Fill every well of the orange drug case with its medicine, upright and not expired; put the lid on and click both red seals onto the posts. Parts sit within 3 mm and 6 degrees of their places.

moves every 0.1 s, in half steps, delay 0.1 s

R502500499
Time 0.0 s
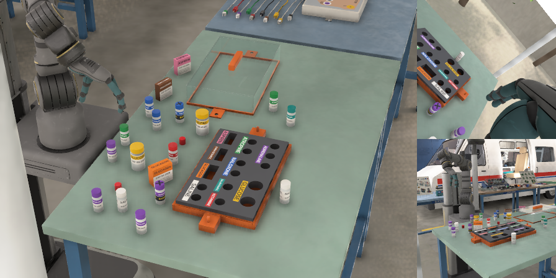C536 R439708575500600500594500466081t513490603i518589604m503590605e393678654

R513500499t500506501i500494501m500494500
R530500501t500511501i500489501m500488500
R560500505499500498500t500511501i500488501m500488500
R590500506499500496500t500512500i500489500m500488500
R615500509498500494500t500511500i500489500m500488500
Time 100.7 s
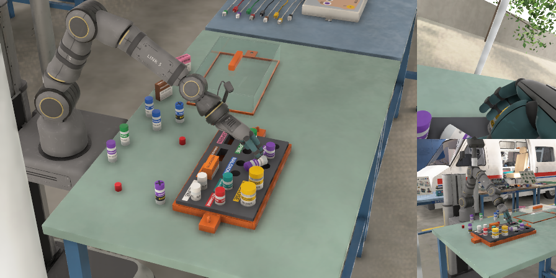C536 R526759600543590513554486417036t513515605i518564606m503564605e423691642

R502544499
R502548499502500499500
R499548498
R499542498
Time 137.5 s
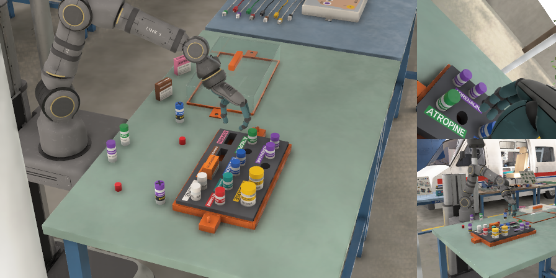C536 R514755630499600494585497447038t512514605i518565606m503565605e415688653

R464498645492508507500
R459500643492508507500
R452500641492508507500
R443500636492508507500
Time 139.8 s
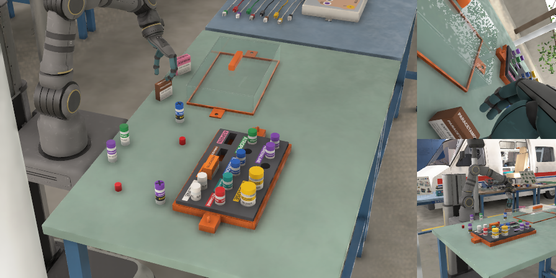C536 R464762700483597480576500435038t512514605i518565606m503565605e405688666

R503498497
hold
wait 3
R499516498500502500500t500507500i500494500m500495500
R499532498e499504520
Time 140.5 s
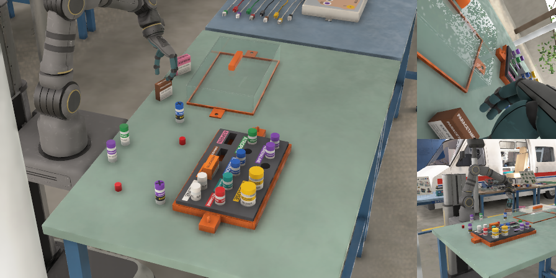C536 R465762700483597481576500435037t512515605i518564606m503564605e406688666

R499544498i500493500e501506523
R501542497500502500500t500505500i500493500m500495500
R501530497t500505500i500493500m500495500
Ri500493499m500495500
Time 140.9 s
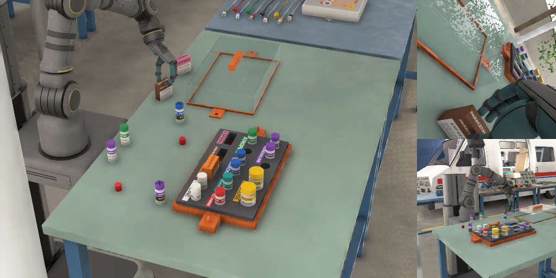C536 R465769700483597480575500434021t512522605i518555606m503557605e406689669

R499506498t500504500i500493499m500495500
Rt500499500i500498500m500495500
Rm500495500
Rt501503499i499498499m501500500
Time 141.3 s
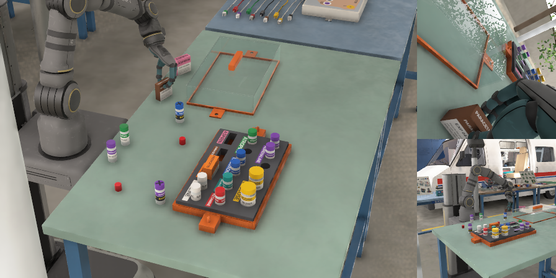C536 R464770700483597481575500434018t512522605i518552606m503552605e406689670

Rt501510498i499495498m500500499
Rt501514497i499492498m500499499
Rt501515496i500491497m500497498
hold
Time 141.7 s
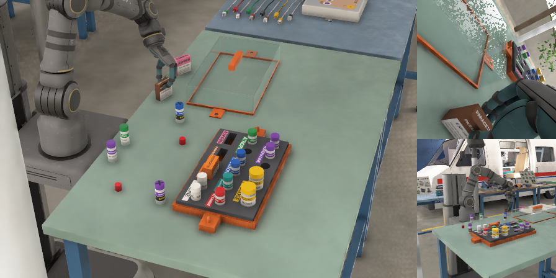C536 R464770700483597481575500434015t512525605i518552606m503553605e406689670

Ri500490496m500496498
Ri499490497
R501488497
R501470497
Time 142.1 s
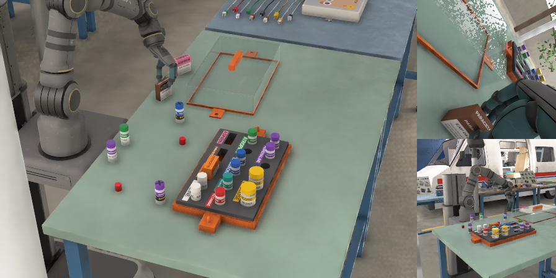C536 R464770700483597481575500434015t512525604i518552606m503553605e406689670

R504442494
R506412489500498500500
R521398472500496500500
R541398450500494500500
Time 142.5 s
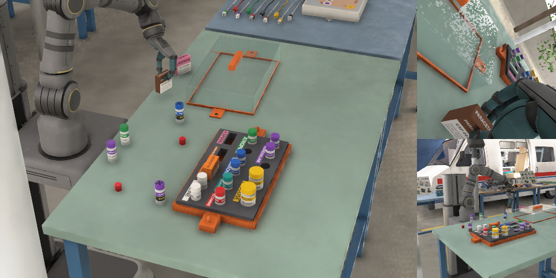C536 R465758699483597481576500435015t512525604i518552606m503553605e404687665

R563418424500490500500
R579444405500488500500
R592466394500486500500
R594484388500486500500
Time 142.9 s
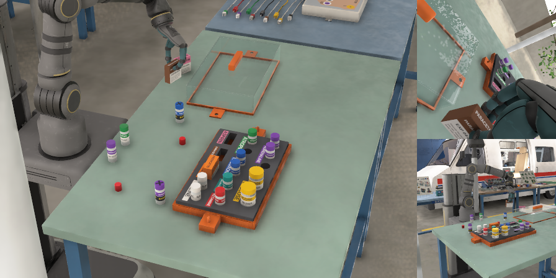C536 R476748686484597480579501439015t512525604i518552606m503553605e404686658

R595494386500484500500
R592498383499484498500
R587500381499484498500
R581500376499484498500
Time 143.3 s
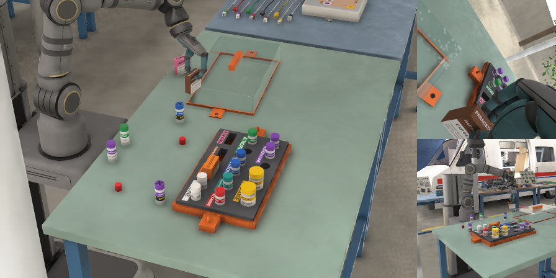C536 R491747668485597478584501446015t512525604i518552606m503553605e406686655

R572500371500484500500
R564498366500484500500
R553498361499484498500
R539498358499484498500
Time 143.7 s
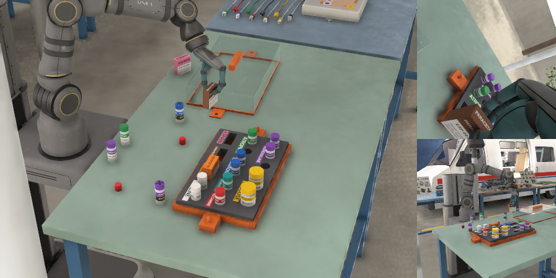C536 R502747648487597477589501453015t512525604i518552606m503553605e408686654

R528504356499482498500
R519512355500484500500
R512530366500484500500
R510552387499488498500
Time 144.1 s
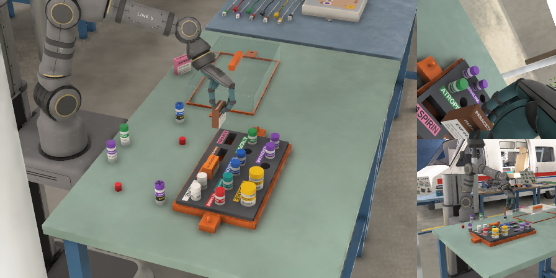C536 R506749625489597476592501462015t512525604i518552606m503553605e409686651

R505564419499492498500
R503564452
R502548478500498500500
hold
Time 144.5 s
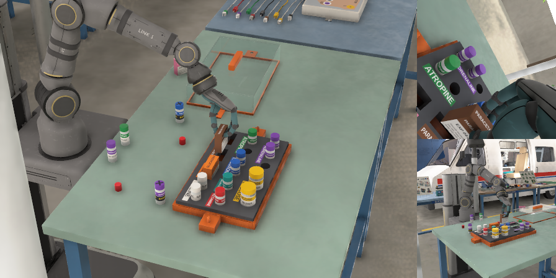C536 R507758615491597476594500465015t512525604i518552606m503553605e414687651

R499512498
hold
hold
hold
hold
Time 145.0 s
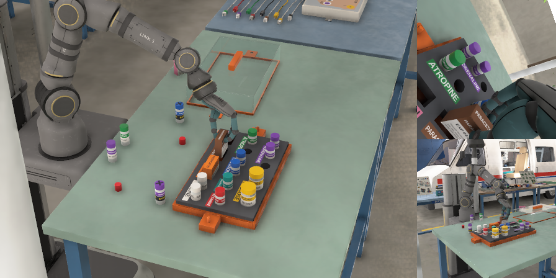C536 R507760615490597476594501465015t512525604i518552606m503553605e414687651

hold
R500500500
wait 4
R500504500501502497500e501502508
R500508500502506495500
R498512501504506494500
R500512500
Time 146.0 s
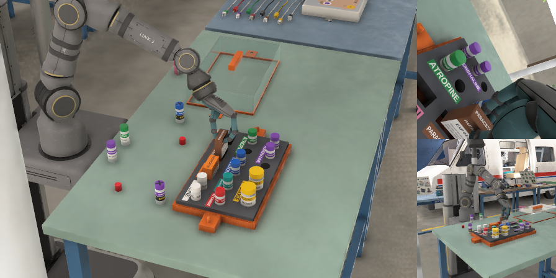C536 R507761615491597476593499464015t512525604i518552606m503553605e414688653

R500514500
R500514500
R499516498
R499514498
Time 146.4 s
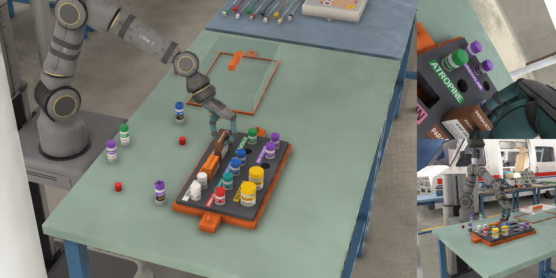C536 R507763616492597478593499463015t512525604i518552606m503553605e415688653

R501516497
R501514497
R501516497
R500514500
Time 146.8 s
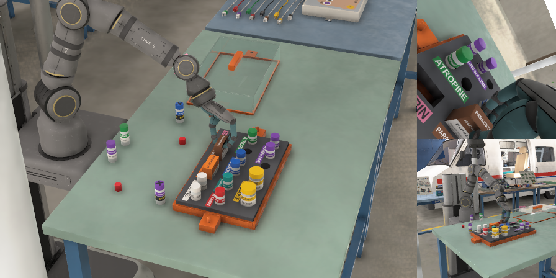C536 R507766615492597478593499463015t512525604i518552606m503553605e416688654

R500514500
R500512500t503512496m500497499
R499508498
hold
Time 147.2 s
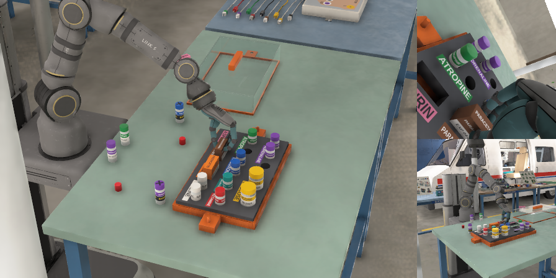C536 R507768616492597478593499463015t512525604i518552606m503553605e417689654

hold
Rt502511498
Rt501505499i500496499m500499500
Rt500499500i500501500m500501500
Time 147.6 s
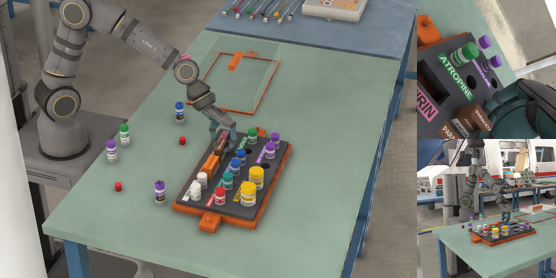C536 R507768615493597478593499463017t512524605i518552606m503553605e417689654

hold
Rt500499500i500502500m500502500
R499498498t500498500i500502500m500503500
R499480498t500496500i500504500m500504500
R499460503t500491500i500511499m500509500
R499440526502504499500
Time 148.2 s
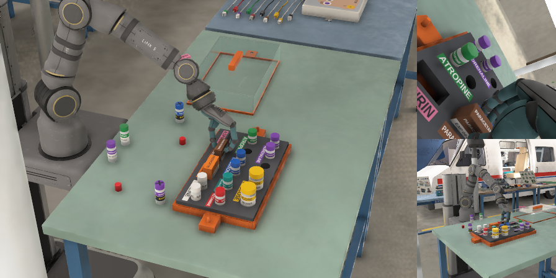C536 R507766615493597478593499463026t512519604i518558606m503559605e416688653

R496432557502508499500
R494444595504512499500
R490464622506514498500t501499500m501501500
R485484637507516497500
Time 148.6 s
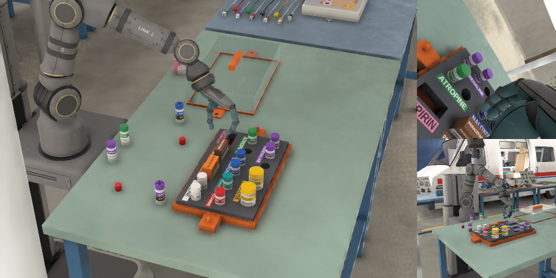C536 R506757628492598480591499458038t512514604i518565605m503564605e410686653

R479494644507518497500
R472498644507518497500
R468500643507518497500
R465500642507518497500
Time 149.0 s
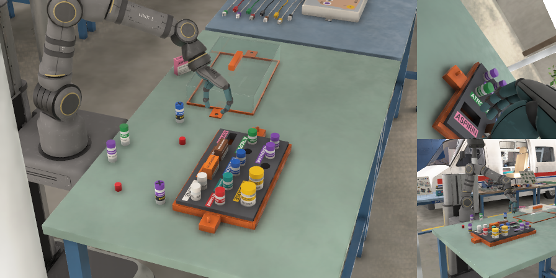C536 R502756651492598484586499449039t513514604i518565605m504565605e408686655

R463500643507518497500
R461498642507516497500
R461500642507516495500
R458500641509516495500
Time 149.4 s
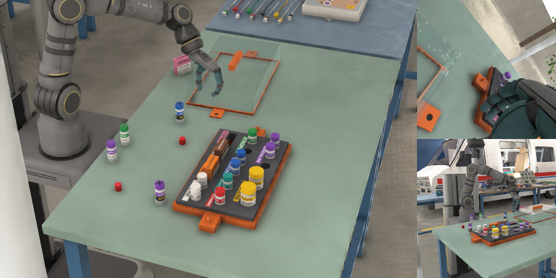C536 R496756674493599489581499441039t513514604i518565605m504565605e408687660

R458500641509518495500
R456500641509518496500
R456500641507518497500e504524571
R456500641507518495500
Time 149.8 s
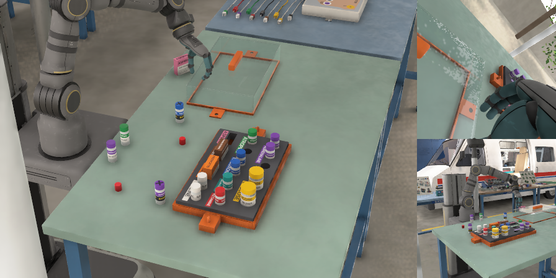C536 R489756696495600494575499434039t513514604i518565605m504565605e409690669

R458500641507516495500
R456500640507516495500
R457504637507516495500
R458512630507516495500
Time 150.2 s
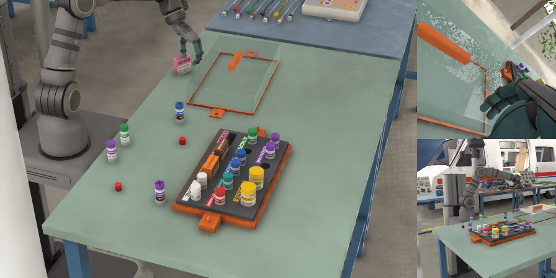C536 R482756719498600497568499427039t513514604i518565605m504565605e410696682

R463520620507514495500
R472530588505512496500
R482534559
R491526527
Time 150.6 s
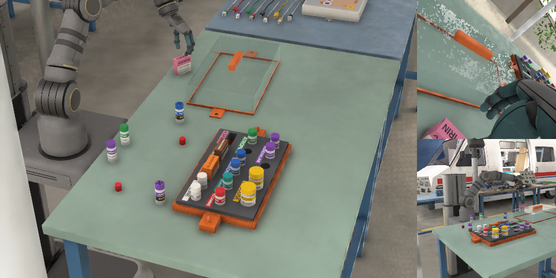C536 R477760736500600499563500422039t513514604i518565605m504565605e412704692

hold
hold
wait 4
R502498495
hold
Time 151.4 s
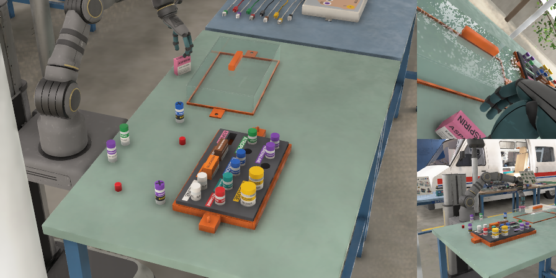C536 R477762737500600500563500422039t513514604i518565605m504565605e412705693

hold
R501498497
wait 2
R501514497500502500500t500503500i500498500m500498500
R504530499t500505500i500495500m500496500
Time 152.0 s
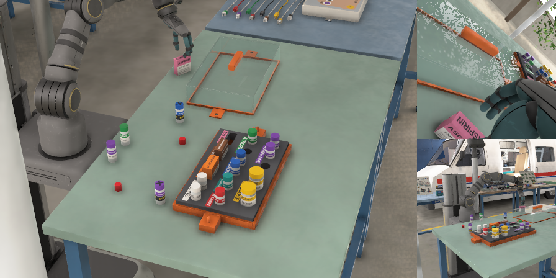C536 R477762737500600500563500422038t513514604i518565605m504564605e412705693

R504542499t500505500m500496500
R501542497t500505500i500496500m500496500
R499528498t500504500i500496500m500496500
R499514498t500504500i500496500m500496500
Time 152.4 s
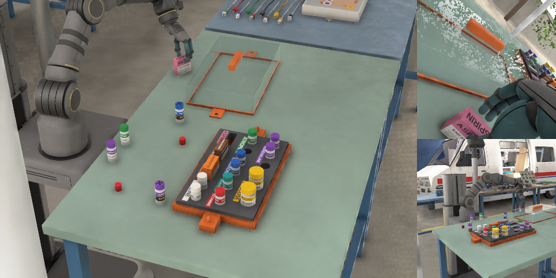C536 R477769737500600500562500422027t513519605i518560605m504559605e412707694

Rt500504500i500496500m500496500
Rt500504500i500496500m500496500
Rt500504500i500496500m500496500
Rt500504500i500496500m500496500
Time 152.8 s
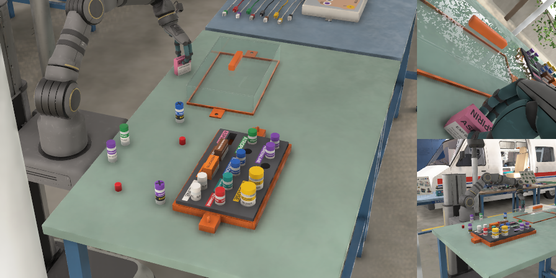C536 R477769737500600500562500422019t513523605i518555605m504555605e412707694

Rt499500500i500496500m500495500
Rt500503499i500499500m499500500
Rt500508498i499497499m500499499
Rt501514496i499495498m500499499
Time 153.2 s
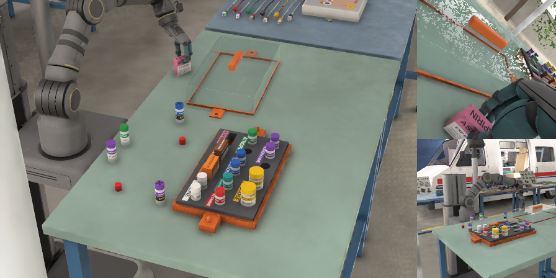C536 R477769737500600500562500422017t513524605i518554605m503554605e412707694

Ri499494498m500497498
Rt501512496i500492497m500495498
R501488497t501511497i500492498
R501470497
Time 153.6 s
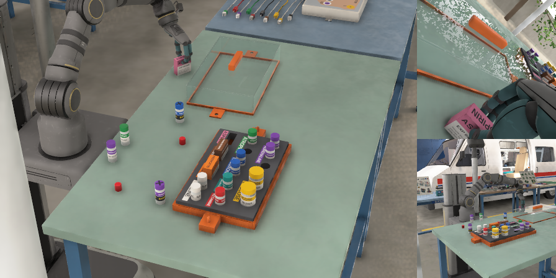C536 R477769737500600500562500422015t513526604i518553605m503554605e412707694

R502442495
R504410488
R513396467500496500500
R527396436500490500500
